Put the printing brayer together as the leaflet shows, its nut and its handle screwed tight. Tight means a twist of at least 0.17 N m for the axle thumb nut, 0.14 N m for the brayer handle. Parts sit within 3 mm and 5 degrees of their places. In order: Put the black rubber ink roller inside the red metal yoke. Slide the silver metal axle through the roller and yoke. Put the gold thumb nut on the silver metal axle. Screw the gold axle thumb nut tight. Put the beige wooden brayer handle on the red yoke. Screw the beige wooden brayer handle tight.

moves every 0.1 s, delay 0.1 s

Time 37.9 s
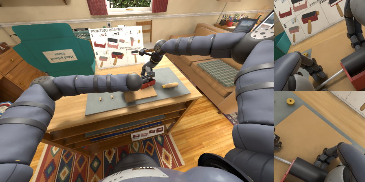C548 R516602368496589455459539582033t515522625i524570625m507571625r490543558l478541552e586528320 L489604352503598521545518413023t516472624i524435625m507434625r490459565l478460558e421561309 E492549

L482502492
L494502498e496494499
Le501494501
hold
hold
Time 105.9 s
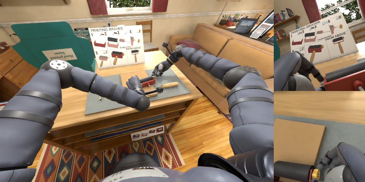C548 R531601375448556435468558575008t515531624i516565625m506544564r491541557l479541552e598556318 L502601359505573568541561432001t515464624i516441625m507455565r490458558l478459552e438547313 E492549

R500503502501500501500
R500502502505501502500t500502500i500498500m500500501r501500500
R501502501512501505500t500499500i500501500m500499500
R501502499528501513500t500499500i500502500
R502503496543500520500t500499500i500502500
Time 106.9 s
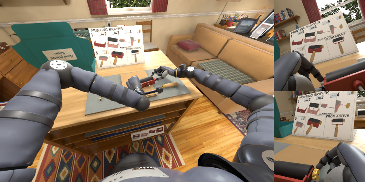C548 R531602374423563489462470588011t515529624i516567625m507543569r491540561l479539556e619571296 L502601359505573568541561432001t515464624i516441625m507455565r490458558l478459552e438547313 E492549

R499501503496500499500m500500497r500500497l501501498
R498500504486500494500t500506499i500494499r500500497
R498501505475500489500t501505499i501495499m500500497r500500497l501501498
R498502506467500485500m500500497r500500497l500500498
R498503507461500481500t503508498i501494498m500500497r500501497l500500498
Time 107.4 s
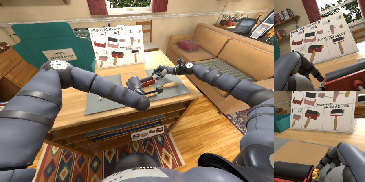C548 R531602375430566473461496592009t514531624i516565625m507543568r490541560l479541555e618567299 L502601359505573568541561432001t515464624i516441625m507455565r490458558l478459552e438547313 E492549

R497504508455500479500t503510497i501492498m500500497r500501497l500500498e460470540
R498504507460500481500t503512496i501490497l500501498
R499502505478500489500t503514496i501488497m500501498r500501498 Lt502496499i502512496
Rt503515495i502486496l500501499 Lt500500499i501509497
Rt503511497i501491498m500501499r499501499l500501499 Lt499501500i501507497m500501502r500501501l501501501
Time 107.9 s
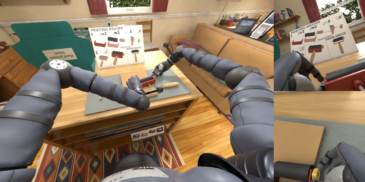C548 R531601375447555436469558576008t514531624i516565625m507544564r490542557l478541552e599556317 L502601359506573568541561432000t517462623i516441625m507455565r490458558l478459552e438547313 E492549

Rt503509497i501493498m500501499r499501499
Rt502505499i500496499 L500505502i501507498m500501503r500501503l501501502
Rr500501500
Rm500500501
R500502502501500500500
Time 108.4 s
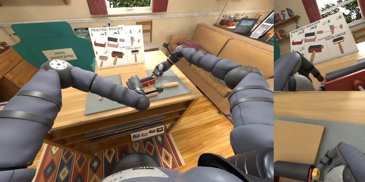C548 R531601375447556436469557576010t515531624i516566625m507545563r490543556l478542551e598556318 L502601359505573568541561432000t516463623i516440625m507456568r490459560l479460554e438547313 E492549

R500501501506500502500
R500501501509500504500t501504499i500497499 Li501505498
Rt500501500i500499500 Li500501500
R500502502501500501500t500499500i500501500m500500499 Lt500501500i500499500
Rt500497500i500502500 Lt500503500i499498500
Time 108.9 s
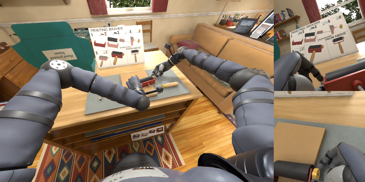C548 R531601375445559441467549581010t515531624i515567625m507545564r490543556l478542551e602556315 L502601359505573568541561432000t515463623i516439625m507456568r490459561l479460554e438547313 E492549

Rt500497500i500503500 Lt500505500i499497500
Li500497500
Rt500498500i501500500 Lt501504500
Ri500498500 Li500499499
R499501502504499499500 L500501502498500499500
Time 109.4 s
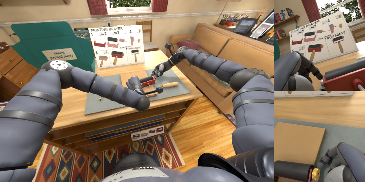C548 R531601375445559441467549581015t514528624i516569625m507545563r490543556l478542551e602556315 L502601359505573568541560432007t515468623i515435625m507456568r490459561l479460554e438547313 E492549

R499500501514497496500 L499500503492501496500t501502501
R498499500524495493500t501500500 L498499504486502493500
R498498498528494493500t501497500i500501500m500499504r500499502l500499501 L498499505483503491500i500500501e477491496
R498499498528495494500m500499506r500500504l501498505 L498500505483503491500e479492496
R499501498528496496500i500502500m500500506r500498505 L498500505483502491500e478493495
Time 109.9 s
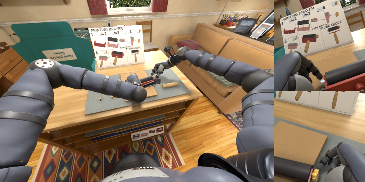C548 R530601375455582463464521591015t515526624i515568625m507544565r490542557l478542552e609554310 L502601360516585551544540420010t515470624i515434625m507456568r490459561l479460554e431546312 E492549

R500502498529497497500m500500506r500500504l500499503 L498501505483503491500t501499500
R500502497529498499500t500499500m500499505r500500502l500500503 L498500506483503491500
R499500497526498501500r500500502l500500502e519500478 L498500505485502492500
R499502498515499501500m500500502r500500502 L498501503492501496500t501498499
Rr500500502l500500501
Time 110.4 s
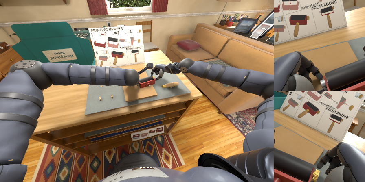C548 R530602374459591506460476588018t515524624i515570625m507543573r490542563l478540557e619555300 L501602361531592524544508411009t515469624i515435625m507456568r490459561l479460554e421546310 E492549

Rr500500502l500500501
L500502502
Rm499500501r500499501
Rr500499501l501499501 Lt500500501
R501501501
Rr500499501
R501501501
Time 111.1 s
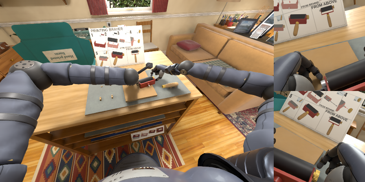C548 R530602374458591508460474588018t515524624i516570625m506543574r490541565l479539559e619555299 L501602361531592523544508411008t516468624i515435625m507456568r490459561l479460554e420546309 E492549

hold
Lt500500499
hold
L500502501499501500500t499501499
R501503501 Lt499502501i500502500m499500506r500501505l500501504
R501503501499500499500t500509501i500492501 Lt499500501i500505500l500501505
R500503501498500499500t500511501i500490501 Lt500499501i500505500
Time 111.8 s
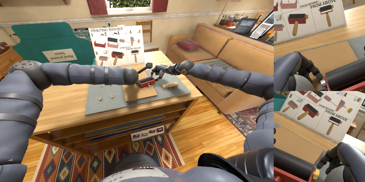C548 R530602374458591508460474588018t515524624i516570625m506543574r490540566l479539559e620555299 L501602361531593522543507410009t515469623i515435626m507457569r490459562l479460555e420546309 E492549

Rt500508500i500492500 Lt500497501i500506500r500500502
R500502502t501508497i501491497m500500499r500500499l500500499 Lt500497501i501506500
Rt502518493i503480492m500500497r500500497l500500498 Lt500498500i500501500
Rt503525490i504475489l501500497 Lt501491497i502510496r500500499
Rt503529488i505473488m500500497r500500497 Lt502478491i504522490m500500497r500500497l500500498
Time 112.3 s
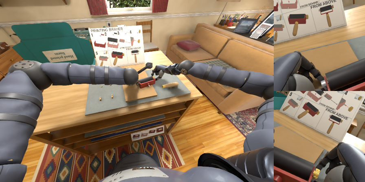C548 R530602374459591506460476588009t515530624i515564625m506544573r490540565l479539558e619555299 L501602361531592522543507410005t515468625i516440626m506456574r490460566l479461559e420545309 E492549

Rt503531487i505472487m500500497r500500497l501501497 Lt504468485i506532484l501500497
R500501502497500499500t503531486m500500497r500500497 L500502501t504468485i506531484m500500497r500500497
R500501503491501496500i505471486m500500497r500500497l500500498 Lm500500497r500500497l501499497
R499500504485500493500t503530487m500500497r500500497l500500498 Li506531484m500500497r500500497
R498500505483500492500i503470486m500500497l500500498 Lm500500497r500500497l500500498
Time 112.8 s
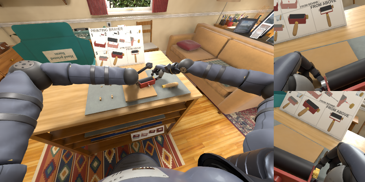C548 R530602374461592501460483590007t516532624i518564625m506544568r490540560l479540554e618554301 L501602361531593522543507410002t515466624i516442625m506456570r490460562l479461556e420546309 E492549

R498501505482500492500 Lm500500497r500500497l500500498
R499501504482499491500m500500497r500501498l500501498
R499501504482499491500e480488517 Li507533483m500500497r500499498l500499498
R498501505482500492500e479489516
R498502504484500493500m500501499r499501499l500501499e481491513 Lm500500497r500499498
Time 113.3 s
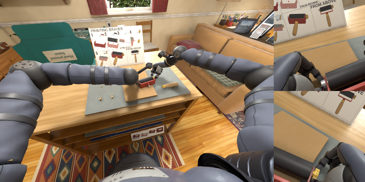C548 R530602375476592469459519589008t516531624i517563625m506544564r490541557l479541551e607550312 L501602361531593522543507410002t515465624i516441625m506456566r490460558l479460553e420546309 E492549

hold
R500501502498500498500 Lm500499498r499499499l500499499
Ri504471487r500502499
hold
Lr500498499
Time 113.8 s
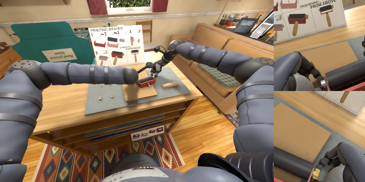C548 R530602375482588456462535586008t516531624i517563625m506545563r490542556l478542551e600547316 L501601361531593522543507410002t515465624i516441626m506455563r490458557l478459551e420545309 E492549

R500501501502500501500
R501501500507500504500
R501501500508500504500t502518494i502483494 Lt502483494i504519493r500501500
R501501501505500502500t500502500i500498500 Lt500498500i500502500
Rt500499500i500501500 Lt500501500i499499500
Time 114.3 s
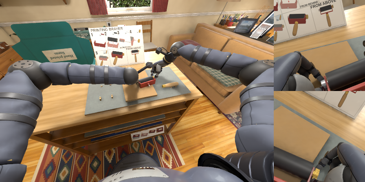C548 R530602375479591463461526588008t516531624i516563625m506545563r490543555l478542550e604548314 L501601361531592522543507410003t515465624i517441626m506455563r490457556l478458551e420545309 E492549

R499501502t500498500i501502500 Lt500503499i498498499
Rt500497499i501503499 Lt500503499i499497499
Rt500493500i500505500m500499502r500499502l500499501 Lt500506500i499494499m500500502r500501502l500501501
Rt500494500i499505500m500499506r500498504l501498505 Lt499505501i499495500m500501505r500503503l500501504
Rt500497500i499502500m500498507r500498507l500499504 Lm500503506r500501506l500501503
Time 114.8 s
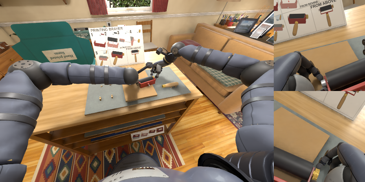C548 R530601375478591465460525588015t516526624i517568625m506545563r490543556l478541551e605548313 L501601361531593522543507410010t516470623i515436625m506455563r490458556l478459551e420545309 E492549

R501502501503500504500i499500500m500499507r500500505l501498504 Lt500501500m500501504l501501505
R502503500509501511500m500500505r500500503l500499504 Li500501500m500500502r500500503l500500503
R504503499513501516500m500500502r500500502l501499504 Lm500500502r500500502l500500503
R504502498516500518500m500501502r500500502l500501503 Lm500500502r500500502
R503502498517500518500r500500502l500500502 L500502501m500500502r500500502
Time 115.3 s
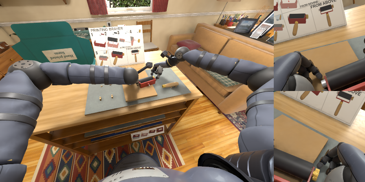C548 R531602375465591476459508591019t516523624i515571625m506543572r490541563l478539558e612551307 L501601361531593522543507410013t515473624i515433626m506457569r490460563l478460557e420545309 E492549

R502503499517499517500l500500501 Lm500500502r500500502l501500501
R502503500513499514500m500500501r500499501 L500502501500501500500m500500502r500500502
R502503501507500507500r500499501 Lm500500502
L500502502m500500502l500501501
Lm500500502
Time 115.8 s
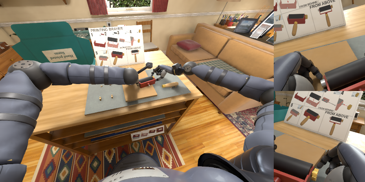C548 R531601374443582498460474588019t516523624i515571625m506543574r490540565l478539559e620559297 L501601361531592522543507410013t515473624i515433626m506457572r490460566l479460559e419545309 E492549

Lm500499502
R500502501500501498500
R499501501502502493500 L500501501
R498501500505503489500e502483499
R497501500506503488500 L499501501500499500500
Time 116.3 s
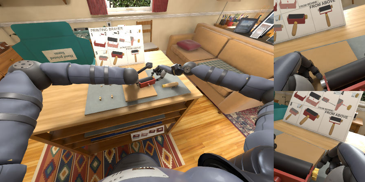C548 R531602374447585500461475588019t516523624i515571625m506543574r490540566l478539559e620558297 L501601361531593522543507410013t515473624i515434625m507457574r490460566l478461560e419545309 E492549

R497501501504502490500t500506501i500493500 Lt500497501i501505500
R499501502500501494500t499510500i500488500
Rt499511500 Lt500496500i500505500
Rt500506498i501493498m500500499 Lt500495500i500505500
Rt502517494i503482493m500500497r500500498l501501498 Lt500495500i500505500
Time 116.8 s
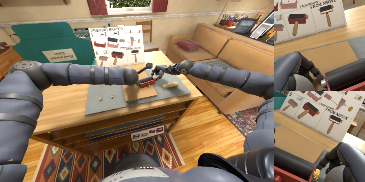C548 R530602374459591506460476588010t515529625i515564626m506543574r490540566l478539559e619554299 L501602361531593523543508410008t515470625i516438626m507456574r490460566l478461560e420546309 E492549

Rt503528488i505472487r500500497 Lt500496500i500501500
Rt503530487i505471486m500500497l501500497 Lt500495498i501507498
Rt503532486i505469485m500500497r500500497l501500498 Lt501482493i503520492m500500497r500500498l501500498
Rm500500497r500500497l500500498 Lt503471487i506530485r500500497
Rm500500497l500500498 Lt504468485i507532483m500500497l501500497
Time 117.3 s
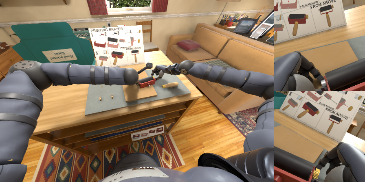C548 R531602374459591506460476588008t515531624i517563625m506543570r490540562l479539556e619554299 L501602361531593522543508410004t515467624i516441626m507456574r490460566l479461559e420546309 E492549

R500501502497500499500t504532486m500500497r500500497l500500498 Lt504468485m500500497r500500497
R500501503490500495500 Lm500500497r500500497l501500497
R499501504485500492500m500500497r500501497l500501498e490486512 Lm500500497r500500497e499497499
R498501505482500492500 Lm500500497r500500497l500500498
R498501505482500492500 Lm500500497r500500497l500500498
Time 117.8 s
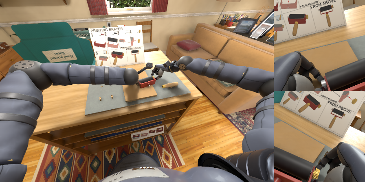C548 R531602374465593494459490591008t516531624i517563625m506544566r490540559l479540553e616551303 L501601361531592523543508410002t515466624i516442625m507456569r490460561l480461555e420545309 E492549

R499501504482499492500m500501498r499501499l500501498
R499501504482500492500 Lm500500497r500499498l500499498
R498502504482500492500
R498501504485500493500r500501499
R499501503492500496500 Lm500499498r499499499l500499499
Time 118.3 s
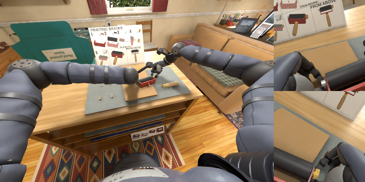C548 R530601375478590462461527588008t516531624i517563625m506545563r490542557l478541551e604547314 L501601361531593523543508410002t515466624i516442625m507456565r491460558l479460552e420544309 E492549

hold
hold
Lr500498499l500499499
hold
hold
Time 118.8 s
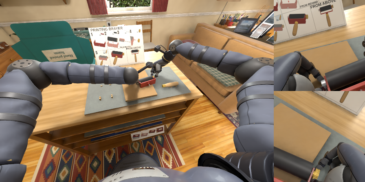C548 R530601375481588456462534586008t516531624i517563625m506545563r490542556l478541551e600547316 L501601361531593522543507410003t515466624i516442625m507455563r490458556l478459551e420545309 E492549

R500501501504499501500
R501500500509499504500t503527489i503473488r500501500 Lt503473489i506528487
R501500499508500504500t501512497i501488497 Lt501488496i502512496
Rt500499500i499500500r500499500 L500501501t500501500i500499500
Rt499498500i499502500r500499500 Lt500502500i500498500
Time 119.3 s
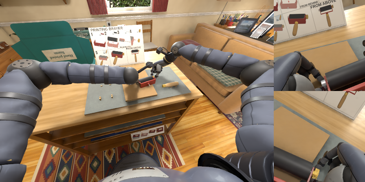C548 R531601375478591465460525588008t517530624i519563626m506545563r490543556l478541551e605548313 L501601361531592523543508410003t515466624i516441626m507455563r490457556l478458550e420544309 E492549

Rt499497500i500502500 Lt501503500i500497500
Rt500497500i500503500 Lt500503500i499497500
Rt500495500i499505499m500499504r500500503l500500502 Lt500505500i499495500m500501504r500501504l500501503
Rm500498507r500499504l500499503 Lt500503500
Rt499497500m500498507r500497504l501498506 Lt500502500m500501508r500502507l501502506
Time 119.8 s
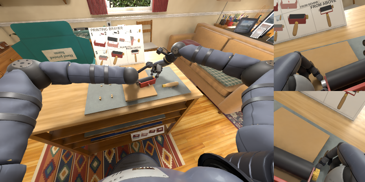C548 R530601375478591465460524588015t516526624i517568626m506544564r490542557l478541551e605548313 L501601361531592523543508410011t515471624i515437626m507455563r490457557l478458551e420544309 E492549

Ri499501500m500500506r500499506l500499504 Lm499500505l500501503
Rm500501505l500500502 Lm499499504r500499503l501502503
R501502501505500506500l500500502 Lm500500502r500500502l501501503
R503502500511501514500r500500502e529505476 Lm500500502r500500502
R505502498515501518500 Lm500500502r500501502
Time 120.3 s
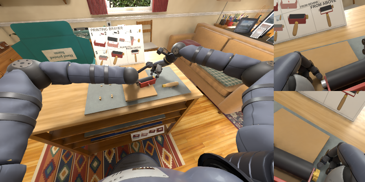C548 R530601375475591468459520589019t515523624i515571625m506543573r490540564l478540557e607549312 L501601361531592522543507410014t515473624i515434626m506456571r490459564l479461557e420544309 E492549

R504502498516500518500r500500501l501500501 L501501500m500500502l500500501
R503503498516500517500l501500501 Lm500500502
R502503499516500517500
R502503500512500511500l500500501
R502502501505500504500
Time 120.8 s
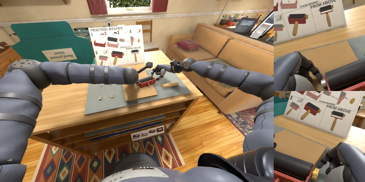C548 R531601374446584494460480589019t515523624i515571625m506543574r490540566l479540559e620557299 L501601361531592522543507410013t515473624i515434626m506456574r490460566l479461559e420545309 E492549

hold
L500502502
hold
R500502501502501496500
R498502500504503491500
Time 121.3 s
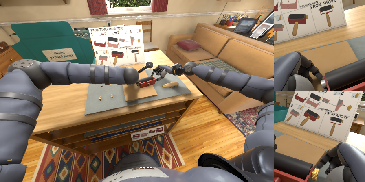C548 R531601374443582498460474588019t515523624i515571625m506543574r490540566l479540559e621558297 L501601361531592523543508410013t515473624i515434626m506456574r490460566l479461559e420545309 E492549

R497501500506504489500
R497501500506503489500t500502500i500499500 L499501501t500498500i500504500
R499501501503502492500t500510500i500490500 Lt500496500i501506500
R500500503500501496500t500511500i500489500 Lt500496500i501507500
R500501502t500507500i500492500 Lt500496500i501507500
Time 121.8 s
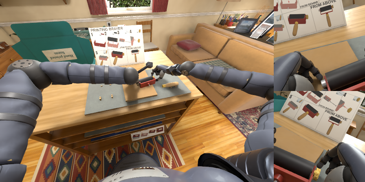C548 R531601374458590508461474588016t515526624i515569625m506543574r490540566l479540559e620554298 L501601361531592523543508410010t515471624i515437626m506456574r490460566l479461559e420545309 E492549

Rt501505498i501495498 Lt500496500i500502499
Rt502517493i503483493m500500497r500500497l500500498 Lt500496500
Rt503529488i505472487 Lt500497499i501508498
Rt504530487i505472487m500500497r500500497l501500497 Lt501485494i503520493m500500498r500500498l500499499
R500501502499500499500t504531487i505471487m500500497r500500497 Lt503474489i506531486m500500497r500500497l501500497
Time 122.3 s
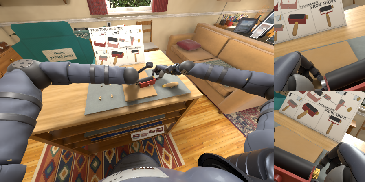C548 R531601374459591508460475588008t515530624i516563625m506544572r490540564l478540558e620554299 L501601361531592523543508410005t515467624i516440626m506456574r490460566l479461559e420545309 E492549

R500501503493501497500m500500497l501501498e499491503 Lt504468485i507533482m500500497
R499501504487501495500m500500497r500500497l500500498 Li507532483m500500497r500500497l501499497
R499501505485500493500m500500497r500500497l500500498 Lm500500497r500500497l501500497
R499501504484500493500 Lm500500497l500500498
R499501504484500493500t504532486m500500497r500501497l500501498 Lm500500497r500500497l500500498
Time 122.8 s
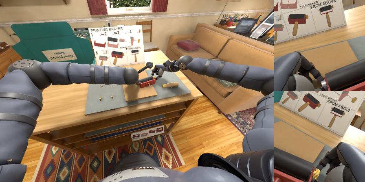C548 R531602374465593494460491591008t515530624i515563624m507544567r490540560l479540554e616551303 L501601361531592522543507410002t516466624i516443625m506456570r490460561l479460555e420545309 E492549

R499501504484500493500
R499502504485500493500 Lt503470486m500500497r500499497l500499498
R499502504485500493500m500501498r499501499l500501498
R499502504484500492500 Li507533482m500500497
R499502504485500493500e481490513 Lm500500497r499499499l500499499
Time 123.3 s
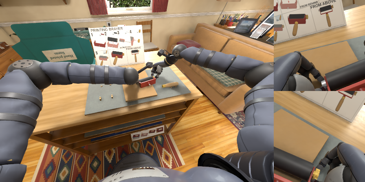C548 R531602374477591467461523589008t514530624i515563624m507544564r490541557l478541552e606548312 L501601361531592522543507410002t516466623i516442626m507456566r490459557l479460552e420545309 E492549

R499502504491500496500t505532486r500502499
Lt502474489i506530485m500499499l500499499
Lt502472488i506532484r500499499
R500501501 Lt502471487i507533482
Li507534482r500499499
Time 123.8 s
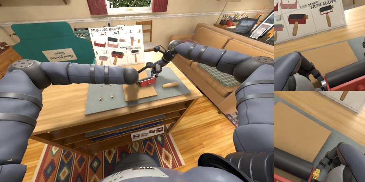C548 R531602375482587454463537585008t514530624i515563624m507545563r490543556l478542551e599546317 L501601361531592522543507410002t516465623i516442626m507455563r490458556l478459551e420545309 E492549

Lt501484494i503520492
Lt500498500i500502500r500501500
Lt500501500i500499500
Lt500503500i500498500
Lt500504500i500497499
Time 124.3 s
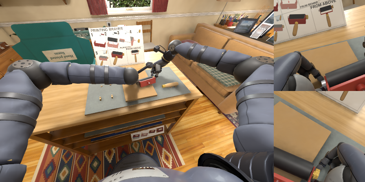C548 R530602375482587454463537585008t515531624i515563624m507545563r490543556l478542551e599546317 L501601361531592522543507410005t516466624i515440627m507455563r490458556l478459551e420545309 E492549

Lt500506500i500493499m500500502r500500502l500501501
Lt499505500m500502504r500499504l501503503
Lt499502501i499497500m500502507r500501504l501502505
R500501501503500501500 Lm500500505r500501503
R501501500511500505500 Li500501500m500500504r500503504
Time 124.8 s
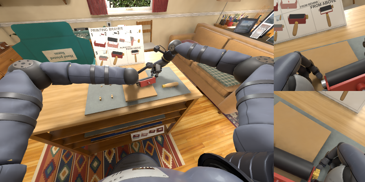C548 R531602374482587454463537585008t515531624i515563624m507545563r490543556l478542551e599546317 L501601361531593522543507410014t515473624i515433626m507457567r490458560l479461554e420545309 E492549

R502501499517500508500 Lm499499503l500499503
R502501498519500508500 Lr500501503
R501501498515500507500t503518494i503483494 Lm500500502l500500502
R500501500507500504500t500502500i500498500 Lm500500502r500499501l500500502
Rt500499500i500501500 Lr500499501
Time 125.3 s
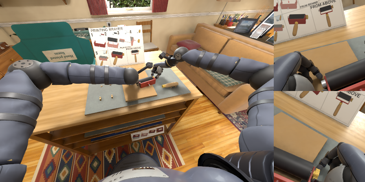C548 R531602374472594479460508591008t515531624i515563624m507545563r490543556l478542551e611549308 L501601361531592523543508410013t515472625i515433626m506456572r490461564l479460558e420545310 E492549

Rt500498500i500502500 Lm500500502r500499501l500500501
Rt500497500i500503500 Lr500499501
Ri500503500
Rt500498500
Rt501497500m500499505r500499502l500499501
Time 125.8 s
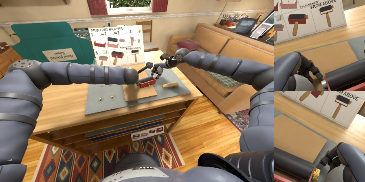C548 R531602374471594480460507591015t514526624i515568625m507545563r490543556l478542551e611549308 L501601361531592523543508410013t515472625i515433626m506456574r490460566l478460560e420545309 E492549

R500502501501500501500m500500506r500498506l501498506 L498500501
R501502501503499503500i500501500m500500506r500498504l500499504 L495498499
R502502501504499505500m499500506r500497504l500499503 L494492498501501500500
R502501501504500506500r500498504l501498503 L499483500502501500500
R501502501503500507500m500499503 L504479502505502501500
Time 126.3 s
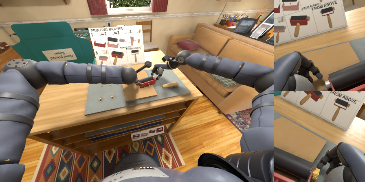C548 R531602374466593484459500591018t515524624i515569625m506544571r490540561l478540555e613550306 L499598360531592523543509410013t515472625i515433626m506456574r490460566l478460560e418544309 E492549

R501502501503499506500m500500502 L508480502510503502500
R501502501504499506500r500501502l500500501 L512486503506503500500
R501502501504500506500l500501501 L518495504494501495500e509494502
R502502501504500506500m500500501 L521502505484500491500e511498503
R502503501504499506500l500501501 L521505505481501491500
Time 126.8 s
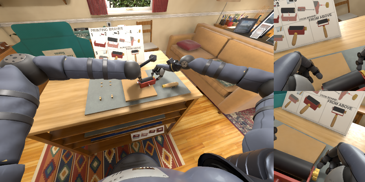C548 R531602374455589491459489591018t515524624i515570625m506543574r490540565l479538559e617553302 L506590361535591523540508409013t515472625i515433626m506456574r490460566l478460560e421540309 E492549

R501503501504499506500 L516507505485501493500
R500503501503500506500 L507509503493500496500
R501502501503500506500 L501509501
R502502501504500506500 L499509501
R502502501503500505500 L500508501
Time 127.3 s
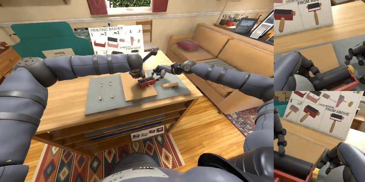C548 R531602374446584496460478589018t515524624i515570625m506543574r490540566l479539559e620557298 L512593361543590508539489409013t515472625i515433626m506456574r490460566l478460560e424544310 E492549

R501502502
R500503502500500501500 L500505501
L500505501499500500500i499500500
hold
hold
